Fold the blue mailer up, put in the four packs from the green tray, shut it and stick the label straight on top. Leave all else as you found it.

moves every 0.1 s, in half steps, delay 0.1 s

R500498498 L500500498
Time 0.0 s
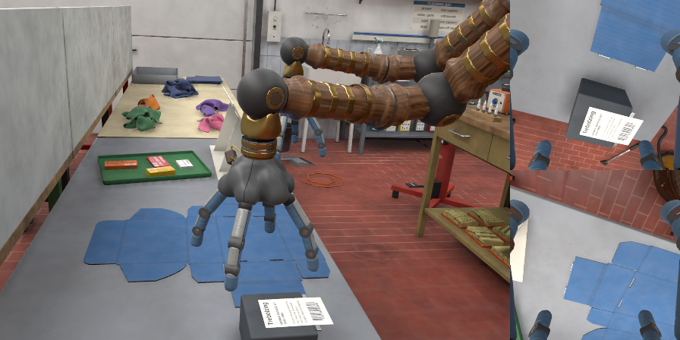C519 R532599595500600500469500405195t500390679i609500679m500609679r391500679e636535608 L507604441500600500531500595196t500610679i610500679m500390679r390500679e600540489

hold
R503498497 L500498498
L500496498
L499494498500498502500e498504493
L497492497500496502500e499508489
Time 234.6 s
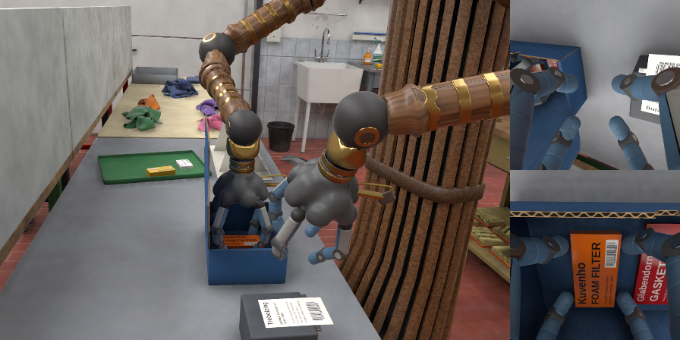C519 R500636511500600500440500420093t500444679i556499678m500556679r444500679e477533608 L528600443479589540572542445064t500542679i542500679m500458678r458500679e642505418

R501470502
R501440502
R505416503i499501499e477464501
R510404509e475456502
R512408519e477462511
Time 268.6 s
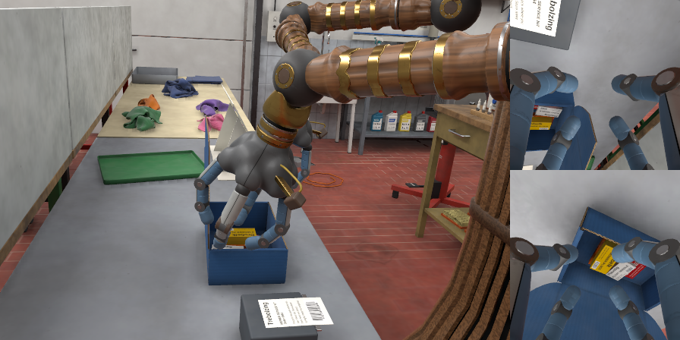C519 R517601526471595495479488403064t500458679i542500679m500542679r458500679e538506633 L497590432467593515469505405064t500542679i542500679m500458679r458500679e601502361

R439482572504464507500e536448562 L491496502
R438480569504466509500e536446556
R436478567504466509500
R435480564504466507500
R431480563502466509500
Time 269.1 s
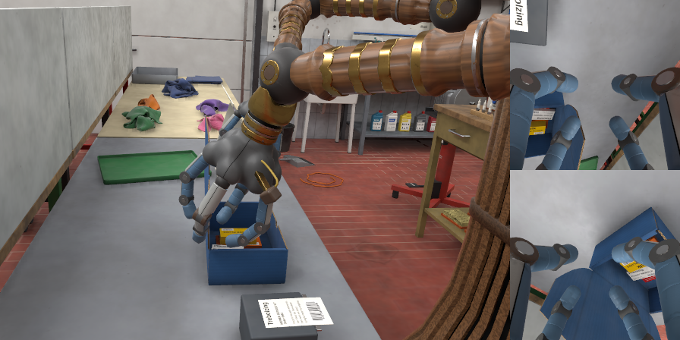C519 R498595546466593487518493402064t500458679i542500679m500542679r458500679e548492650 L490589434463592513462497408064t500542679i542500679m500458679r458500679e598502363

R434482560502464509500
R435480556504464509500e517462514
R434480550504466509500e511464507
R444482542504470507500
R470490523503484505500
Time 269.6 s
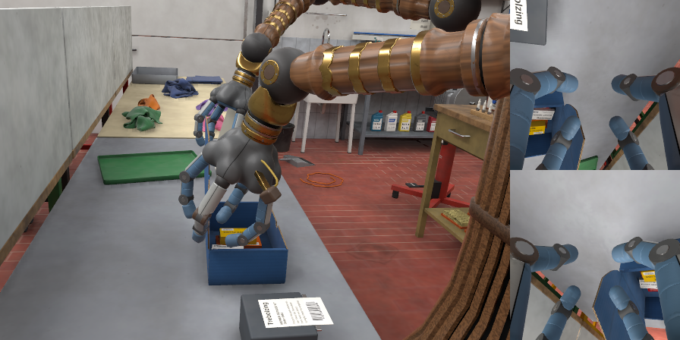C519 R479590562465591478550498413064t500458679i542500679m500542679r458500679e555481656 L489589434463592513462497408064t500542679i542500679m500458679r458500679e598502363

hold
R502498499500500502500
hold
hold
hold
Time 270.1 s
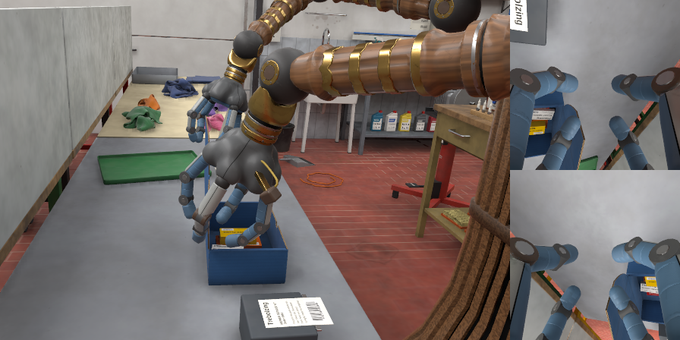C519 R475589565465591477556500417064t500458679i542500679m500542679r458500679e556479657 L489589434463592513462497408064t500542679i542500679m500458679r458500679e598502363

R504500499 L502498499
R505500497
hold
hold
L501510537501494502500
R503500495 L500520574503488503500e458524527
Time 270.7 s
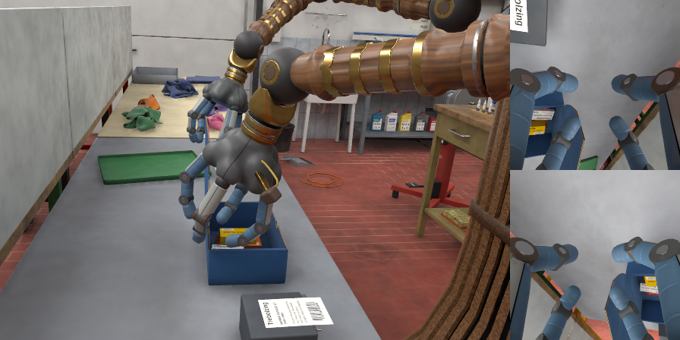C519 R475589564465591477556500417064t500458679i542500679m500542679r458500679e556480657 L489589433463592513462497408064t500542679i542500679m500458679r458500679e598502363

R508510461498506501500 L502520585507480504500
R514520427494512501500 L503514571511472505500
R518520418490522500500 L508510549514468501500
R520514429488530499500e472552472 L511506530515468499500
R519508449486532499500e482550481 L513504522515468499500
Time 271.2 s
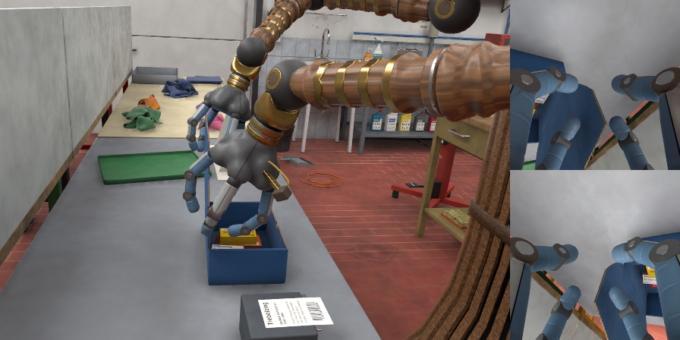C519 R477593552463590476548496412064t500458679i542500679m500542679r458500679e550487652 L489594452458590512483505402064t500542679i542500679m500458679r458500679e590511369

R518506469486532497500e491548487 L512504519515468499500
R517506482485532494500e497542495 L512506517515468499500
R513502482485532494500e498542493 L510502517515470499500
R513506482485532492500e499546496 L509506521516470502500
R513506481485532494500e498548491 L507506522516470502500
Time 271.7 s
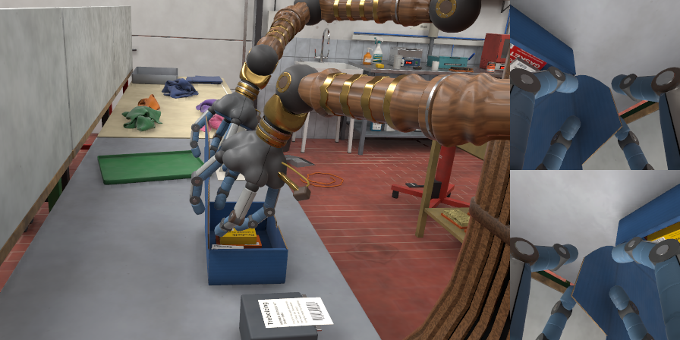C519 R480595543459588477521484403064t500458679i542500679m500542679r458500679e549499650 L492595456455589511510518402064t500542679i542500679m500458679r458500679e592522370

R512506476484532496500e500554492 L506508526518470502500
R511504474482530500500e504556493 L503506530519472505500
R510508476479528501500 L504506526521474507500
R510506478477528501500 L505506520521474505500
R512506484476528498500 L507504514522474503500
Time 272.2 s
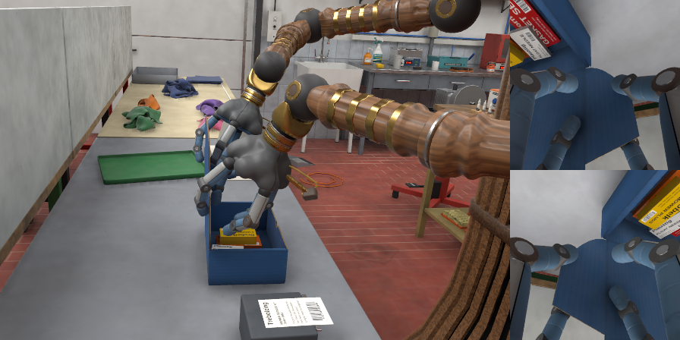C519 R483597536455586475488466407064t500458679i542500679m500542679r458500679e550513649 L493597464449585514538537415064t500542679i542500679m500458679r458500679e596536374

R513504491476528496500 L508502510522474501500
R513502491476526496500 L508500510522474501500
R511500490476526496500r502499499 L508500510524474502500r501501500
R511500490477526494500r503499499e527554500 L509500513525474500500m498499501r502501500e525546516
R511500490475526492500r504498499e527552500 L507498512525476498500m497498501
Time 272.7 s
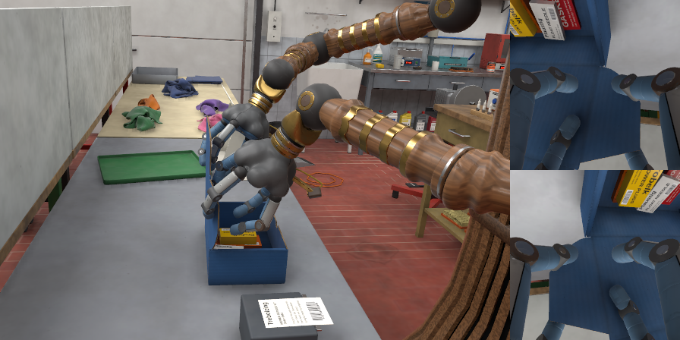C519 R486598532451581468464448423063t500458679i542500679m501541678r455501680e558531651 L494598467444581519556554437063t500542679i542500679m502459678r456499679e604551377

R511498490475526492500r506498499e529554499 L507498512525476498500r504501499
R511498488475526492500m497502501r507497498 L507498512525476498500m497498501r504502499
R511498488474524489500r508497498 L507498514526476496500r505502499
R510496486474522487500m496503501r509497497 L506498516526478494500
R508496485474520487500r509496497 L504496517528482495500m497498500r506503498
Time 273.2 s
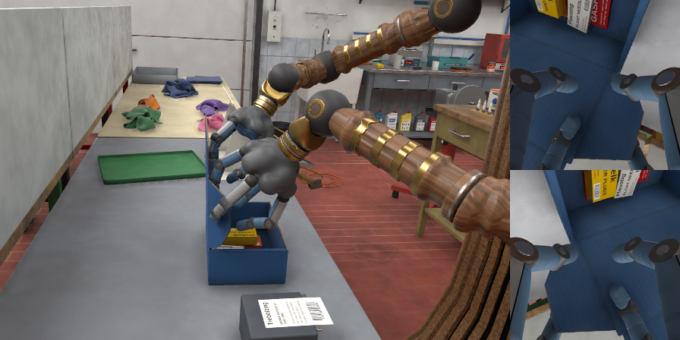C519 R488598529449577462443436448063t500458679i542500679m502540679r454502680e567546651 L495597471441577524569564466063t500542679i542500679m501459679r455499680e611563383

R511496480474516487500m496504501r510496497 L505496522528488496500r507503498
R515498471477502492500 L509498531523500499500m498498500
R519500464482490498500r509497498e511512499 L511500540516512502500r507502498
R516504467487488501500r508499498e500502498 L508502535510514502500m501500500r507501498
R510504476492490500500m501502500e497502497 L503504523505510503500m502501500r507500498
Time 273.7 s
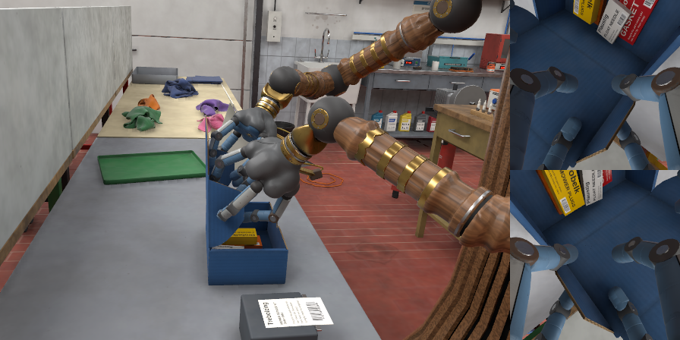C519 R491597523452572450434433467065t500458679i542500679m498543679r458498678e573555650 L497596478441572537572567484065t500542679i542500679m498457679r457502679e617571388

R507502481494492499500m502499500r508501498 L502504517506506501500
R502500490r507503499 L502500509r508498498
R498498516508502502500 L500498482492496500500
R492498541517508504500r503504500 L500498457482492500500r505497499e487476485
R493500544523498508500r501503500 L504500458477502503500r503497500
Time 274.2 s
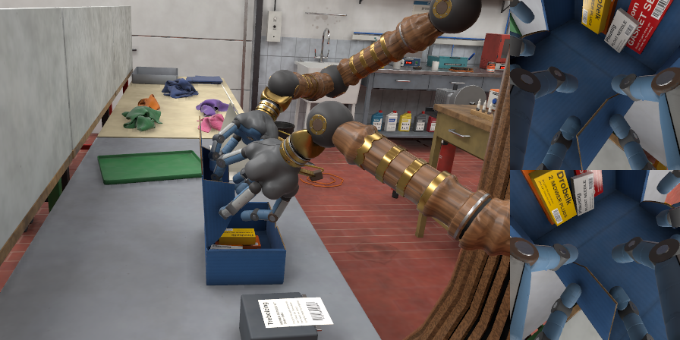C519 R492597521453571447435432466065t500458679i542500679m499543679r463498678e573555650 L497597479441571539572568483064t500542679i542500679m500458679r461502678e617572388

R500504535524484512500r499503500 L508504467474516506500r500497500
R502506527523478514500r498502500 L509504471474524506500r499498500
R502504527521476514500r496500501 L511504474476526506500r497500501
R504504526522474512500r495499501 L510504476478524507500r496501501
R506502526522474512500 L512504476478526507500r496501501
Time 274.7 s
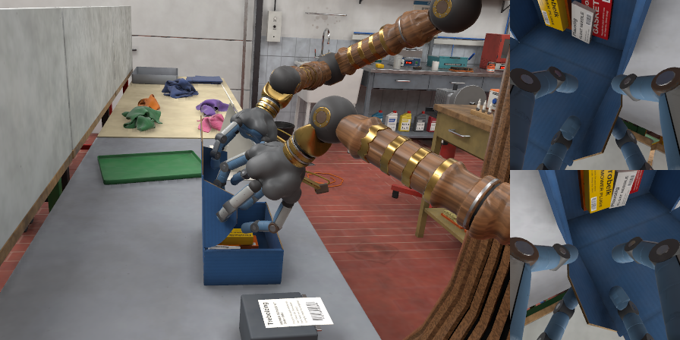C519 R490598530451575456446434447065t500458679i542500679m499542679r463501678e570544655 L498598470442576530566565462064t500542679i542500679m500458679r463499678e615562379

R507500529522474512500e481436520 L514502475478526505500
R510498533520474511500m501499499 L517498471478526505500
R522494543518472509500 L533492465479528503500
R539486553517474506500 L552486457481526502500e526434451
R556476557514480503500 L568476459487520501500
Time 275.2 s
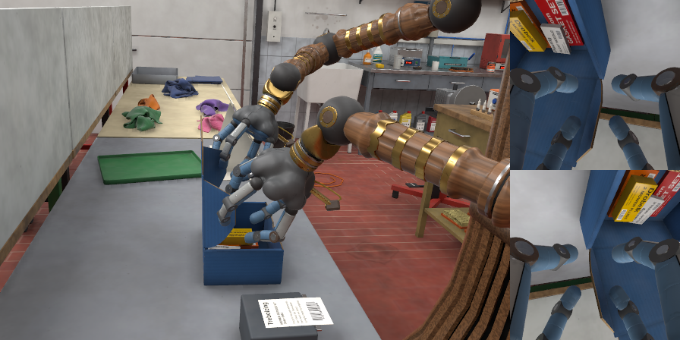C519 R493599540453579459472444422064t500458679i542500679m500542679r459500679e568528663 L503599461445579527547556432064t500542679i542500679m500458679r459500679e617549370

R563472553508486500500 L573472464492514498500
R542482531505492497500 L548482479497508497500
hold
R498502500 L498502500
hold
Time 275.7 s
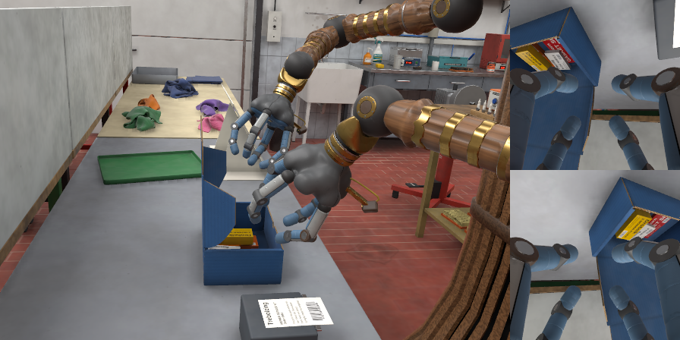C519 R505594550457581460483449415064t500458679i542500679m500541679r459500679e575516672 L517594454448581528538551423064t500542679i542500679m500458679r459500679e627539361

hold
hold
R504494501 L506496499
R504494501
L502498500
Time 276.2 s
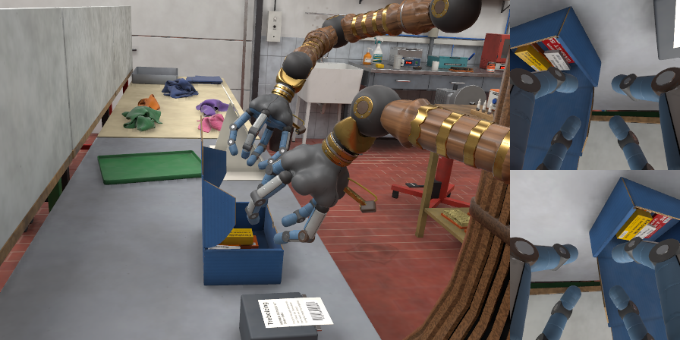C519 R504595550458581460482450415064t500458679i542500679m500541679r459500679e575516672 L516594454449581528538551423064t500542679i542500679m500458679r459500679e627539361

hold
hold
hold
R496484484503504497500t500502500i498500500m500499500r501500500 L510516509507496487500
R487468470506508493500t500505498i494500498m500495498r506500498 L515532516516494475500
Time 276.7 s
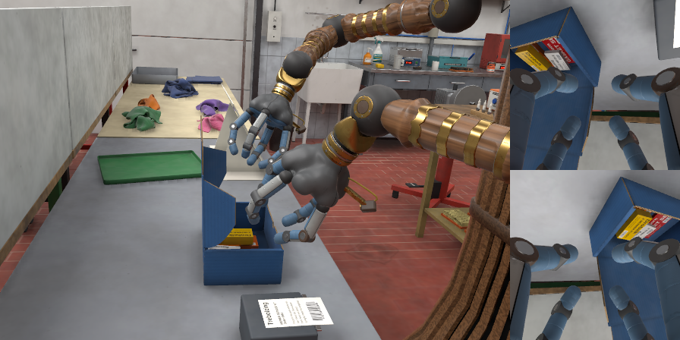C519 R504594551458581460482450415064t500458679i542500679m500541679r459500679e575515672 L516594454449581528539551423064t500542679i542500679m500458679r459500679e627539361

R482464463506508491500t500503500i498500500m500499500r502500500e436466459 L514540518521492472500
R483464461506508491500t500505500i495500500m500497500r504500500 L514538518521492472500
R486464464508508494500m500498501r503500501 L516536520521494474500
R488464464508508494500t500505500i496500500m500497501 L518536521521494474500
R488464464506508493500t500505500i495500500m500496500r504500500 L518538519521492472500
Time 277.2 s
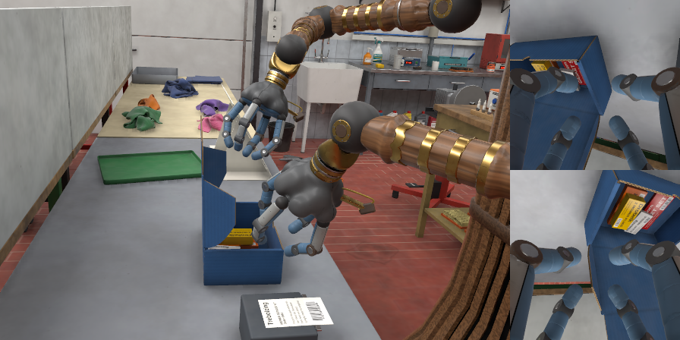C519 R500585541461586468472456415054t500464679i537500679m500538678r463500679e560508662 L521605459467585540556552436064t500542679i542500679m500458679r459500679e624543364

R489464462506508491500t500505500i495500500m500496500r505500500 L516538518519492472500
R489464462506508491500t500505500i495500500m500495500r505500500 L516538518519494472500e486522517
R487466462506508493500t500505500i495500500m500496500r505500500 L514536518519494474500e487522518
R489466462506508493500t500504500i495500500m500495500r505500500 L510522511512496484500e491516512
R488464464506508493500t500505500i495500500m500495500r505500500
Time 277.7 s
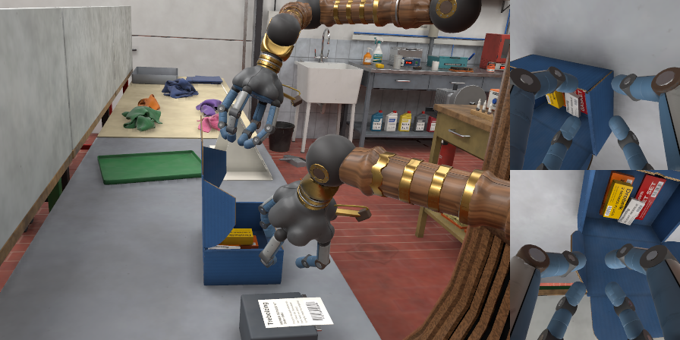C519 R496576531466591476462464415041t500472679i530500679m500532679r469500679e547500648 L525615465486582555573546450064t500542679i542500679m500458679r459500679e622550368

R488466464506506493500i495500500m500495500r505500500 L504498501
R487466462506506493500t500505500i495500500m500495500r505500500e463470441
R487466462506508493500i495500500m500495500r505500500e466470438
R487466462506508493500t500505500i495500500m500495500r505500500e469474441
R487468462506508493500t500504500i495500500m500495500r506500500
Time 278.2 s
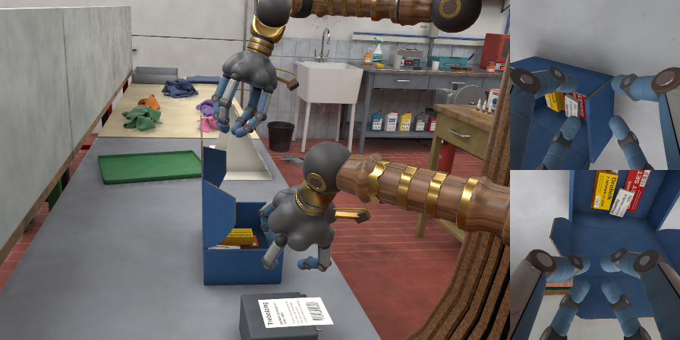C519 R492567521471594484454472416027t500478679i523500679m500525679r476500679e537492633 L526616465487582556575545451064t500542679i542500679m500458679r459500679e622550369

R487468462506508493500t500505500i494500500m500495500r506500500
R484468463506508493500t500504500m500495500r506500500
R484470463506506493500t500505500i494500500m500494500r506500500
R482470463506506493500m500494500
R482470463506508493500t500505499i494500499m500494499r506500499e480478431
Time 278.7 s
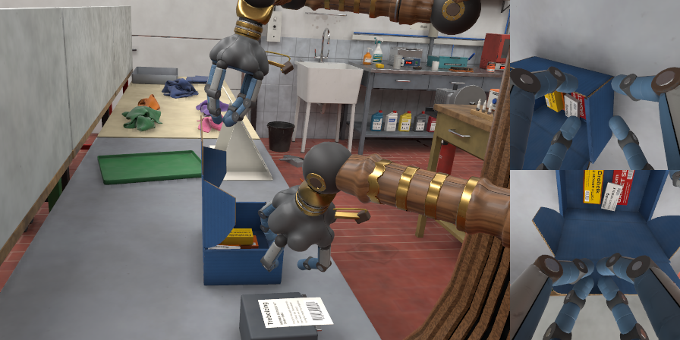C519 R488559510477597491446480418013t500485679i516500679m500518679r484500680e531486617 L526616465487582556575545451064t500542679i542500679m500458679r459500679e622551368

R480470464506508493500t500506499i494500499m500494499r506500499
R481474467506506493500t500505500i494500500m500494500r506500500
R490484481503504497500t500505500i494500499m500494500r506499499
Rt500505499m500493499
R503498505t500506497i491500496m500492496r509499496
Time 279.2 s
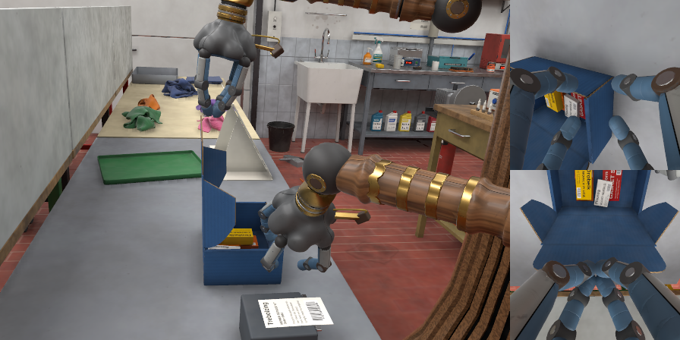C519 R483552501483599498440488421004t500489681i512500681m500513681r488501681e527482602 L526616465487582556575545451064t500542679i542500679m500458679r459500679e622550369

Rt500507496i490500495m500491495r510499495
hold
Rt500507496i490500495r510499495
R501500502 L500500502
R499500504r509500495 L498502501
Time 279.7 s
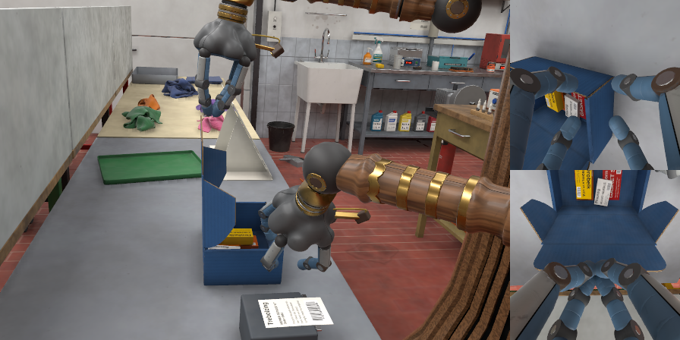C519 R483552501483598497440487421002t500490680i511500681m500512681r489501681e527482603 L526616465487582556575545451064t500542679i542500679m500458679r459500679e622550369

Ri491500495m499492495
R501500504 L501500502
Rt500506496
Ri491500495r509500495
R498500501m500492496 L500502502
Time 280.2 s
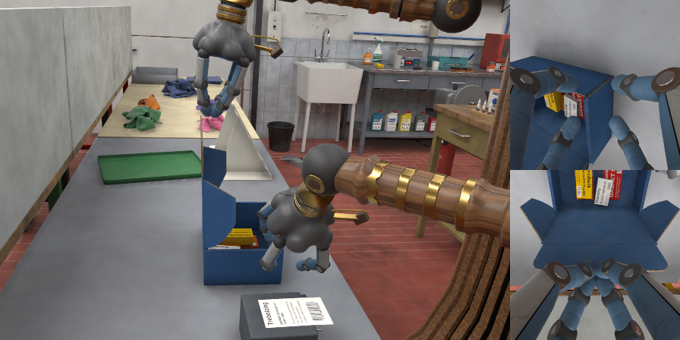C519 R483553501483598497440487421003t500490680i511501681m500512680r489501681e527482603 L525617465487582556575545451064t500542679i542500679m500458679r459500679e622551369

R485510501t500506497i492501496r508501496 L496512501
R478518499500502500500 L492520500
R480520499t500505497 L490524498
R487518501 L492518500
R493518502 L496510501
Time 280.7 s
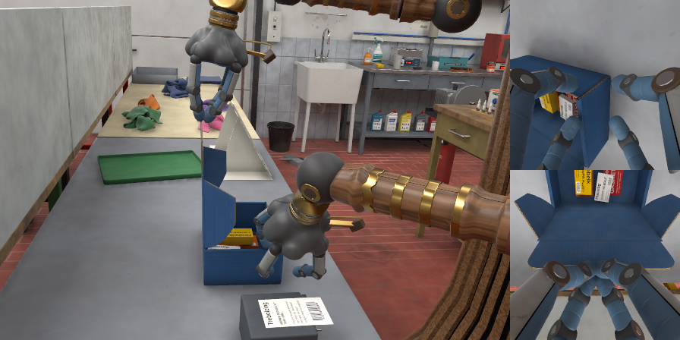C519 R479555501483599498439488421003t500490680i511501681m500513681r489501681e526485601 L524620465488582556575545451064t500542679i542500679m500458679r459500679e621552370

R503516503e499504496
R520508503i492501495m501493495r508500495e501502504 Lm495500501
R535506507500500502500t500507496i490500494m500490494r510500494e501504511 Lm494500501
R539508508i489500494r511500494e501502511 Lm493500501
R539510508500500502500t500507497m499490495 Lm492500501
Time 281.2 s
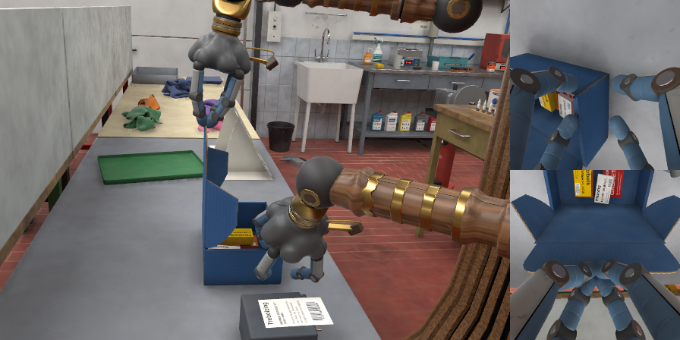C519 R481559501482598498440487421001t500490679i510501680m501511679r491500680e527485602 L523621465487581557574546452064t500542679i542500679m504458678r459500679e621553371

R539514508499500504500t500507497i488499494 Lm492500501
R537518507501500504500 L501506502497502497500m491500501
R537524507501500504500t500508496i487499493m499489494r511500494 Lm491500501
R535532507499500506500t500509495i485499492m499487493r513500493 Lm491500501
R533540506499500506500t500510495i484499492m499486493r515500492e502512509
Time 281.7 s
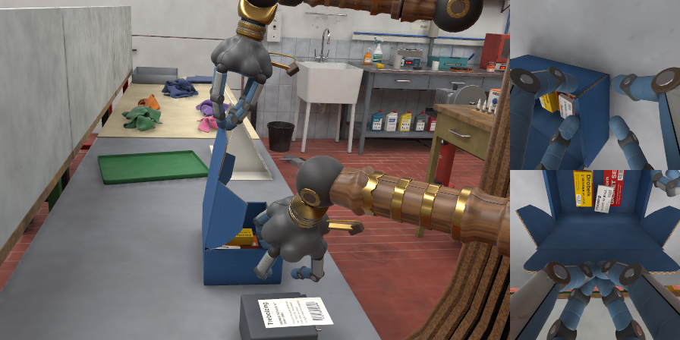C519 R490560502478597497440484421000t500491679i510501680m501511679r491500680e527485606 L523621465487581557573547451065t500542679i542500679m502458678r459500679e621553371

R531550508501502506500t500511494i483499491m499485492r516500491 Lm491501501
R527554507500502508500t500512493i482499489m499484491r517500490
R525550506498500510500t500508496i487499493m499489494r511500494 Lm490501501
R523554506498500510500m499489495
R516558504499500512500t500509495i486499492m499488493r513499493 Lm488500501
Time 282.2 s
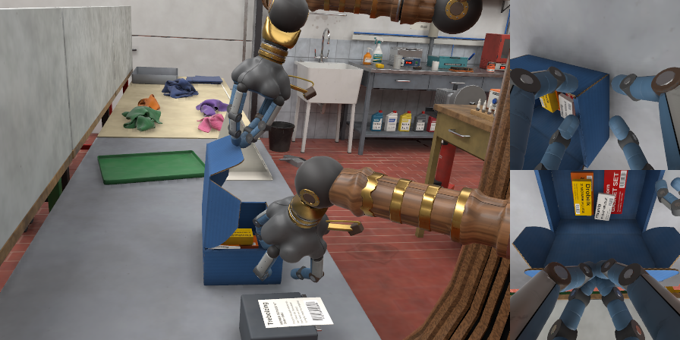C519 R499569503470595496442479422000t500491680i510501681m501511680r491500680e528489609 L523621465487581557573547451064t500542679i542500679m503458679r459500679e621553371

R501560502499500514500t500510494i484500491m499486492r514499492e498530493 Le486498505
R489558501498500516500t500511494i483500491m499485492r516499492e498528493 Lm488500501e486498507
R479554501498500518500t500512494i482500490m499484491r517499491e499530496
R473548500497500520500t500513493i481500489m499483490r518499489
R467542498497500520500t500514492i480500488m499481489r519499488 L500508502497498497500m487500500
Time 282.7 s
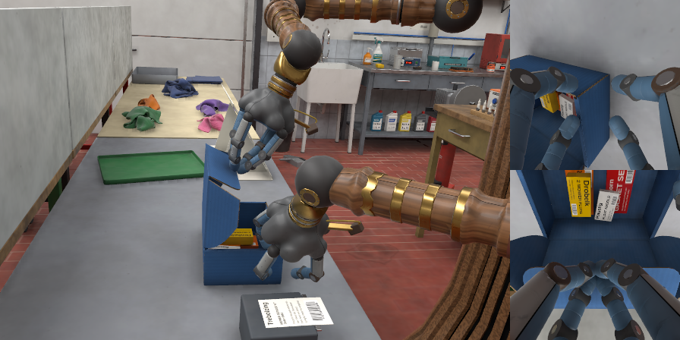C519 R498585503456590495446469422002t500490680i510500681m501512680r491501681e527497608 L523621465487581557573547450064t500542679i542500679m502458679r459500679e621553371

R477520501m499482490r518499489 L500500502
R503482503499500494500t500512493i482499489m499483490r517499490 L500482502
R523450506502500482500t500506497i491500495m500493496r508500496e500464508 L492462492497500497500e476470490
R525432506503500480500t500505497r507500496e500456508 L477446468495504497500m503500500
R516426504502500484500i491500495e501456506 L463444448495506497500m509500500e473470491
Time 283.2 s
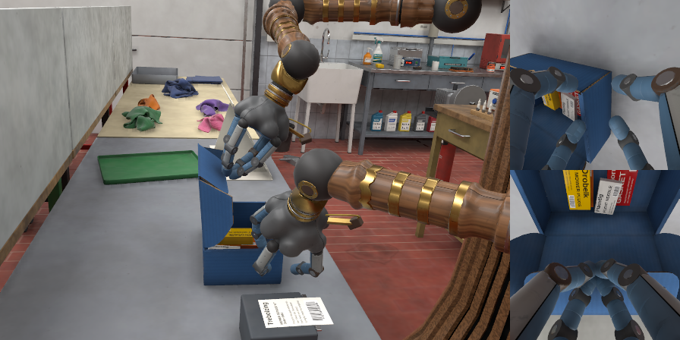C519 R495586503454589495446468422002t500490680i511501681m501512680r490501681e527497608 L522617464488582556574546450064t500542679i542500679m489458679r459500679e619550370

R502426500502500484500i491500495m501492496e501458502 L452448443495508497500m510500500e452452494
R494424501502500482500e500462498 L445452447493510496500
R492424500502500482500m500493496e501462496 L434454457491510496500
R496438501500500484500r507501496 L441464471493508496500
R500466502500500490500t500505497i492500495 L468478488
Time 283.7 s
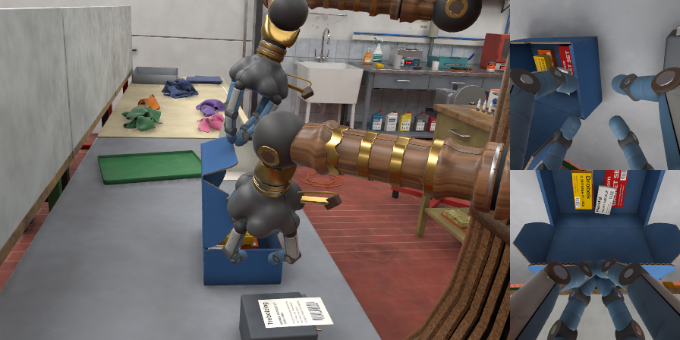C519 R496566503468595497442478422003t500490680i511501681m501512680r490501681e528486609 L508604449495585552571540442064t500542679i542500679m500458679r459500679e606536368

R503488503
Rt500505497
hold
R501500502r507500496
Rt500504497i492501496 L501500502498500500500
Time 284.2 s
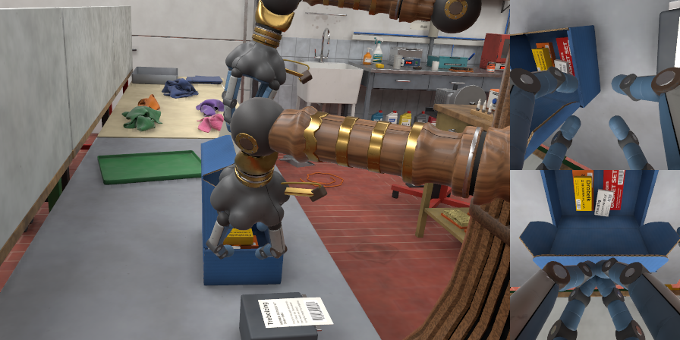C519 R496562503473596497441481422003t500490680i511501681m501513680r490502681e528484608 L504601447496586551570538440064t500542679i542500679m500458679r459500679e602534369

R499502504m501493496 L501500504
R499502506
R501500504i492500496m500494496
Rr506500496
hold
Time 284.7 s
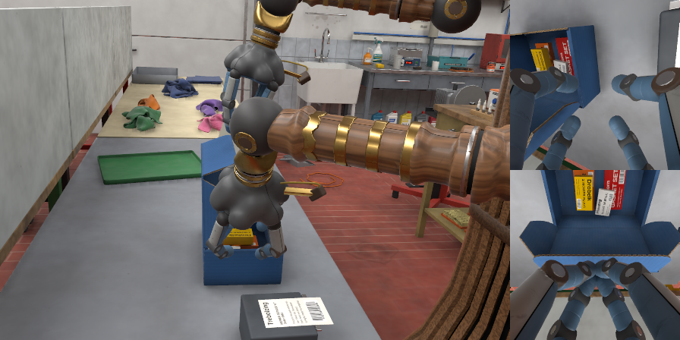C519 R496562503473596497441481422004t500489679i511501681m501513680r490501680e528484609 L504601447497586550570538440064t500542679i542500679m500458679r459500679e602534369

R501498504i493500495 L500498502
R495498519497498497500t500502497i495500496m500496497r504501497 L471486499498504500500
R489498538493496494500t500499498i499500497m500499498r500501498 L437470497494506499500
R483500551489496493500t500493499i506500499m500505499r493501499e518516560 L419462505493508496500e407454545
R485502554489494493500t500495500i505500500m500504500r494501500 L417464512493508496500e407456553
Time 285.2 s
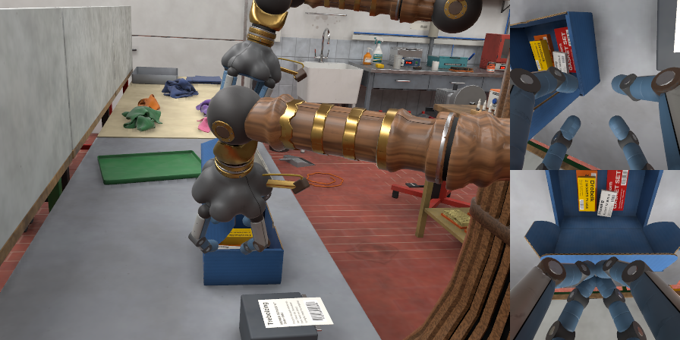C519 R494562508476597493442480421006t500488678i512501679m501513679r488501679e529486614 L495597446499588548569535437064t500542679i542500679m500458679r459500679e595531372

R487504552490494491500t500492500i508501500m500507500r491501500 L444474509e439472539
R488506549490494491500t500496501r494500501
R491506545490494491500t500495500i506500500m500505500r494499500 L502496499500500502500
R491508545490494491500t500497500m500504500
R489514547490496491500t500496500i504499500m500504500r496499500
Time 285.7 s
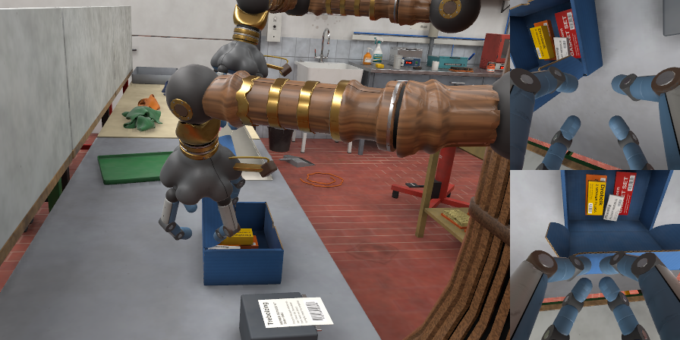C519 R490564520483597484445477420021t500480679i520501679m501520678r479502679e536491630 L485593448502589546567533434064t500542679i542500679m500458679r459500679e582524379

R484518548490496491500i503499500e523530541
R485520546490494491500t500496500i504499500m500504500r496499500
R487520544492494492500t500497500i503500500
R488522542492496492500t500496500i505500500m500505500r496499500
R486526540490494491500i503500500m499503500
